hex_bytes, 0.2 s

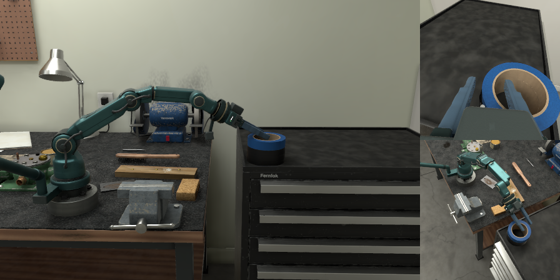R 162 300 1091, 85 50 17, 19 1 -98, 45. Camera 511, 0 28 96, 100 0 0

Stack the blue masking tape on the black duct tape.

8557FB71F8008008006F1
